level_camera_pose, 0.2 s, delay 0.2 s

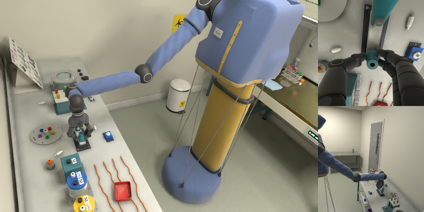R -316 1061 964, 2 100 1, 84 -2 54, 25, tips 0 -24 176, 15 23 178, -15 24 178. Base. Camera 1137, 8 62 78, 99 -14 0
R421765491502600501584498554025t500500500i500500500m500500500 B500500500

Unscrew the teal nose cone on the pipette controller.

R421765491502600501586498552030t500497500i500503500m500503500
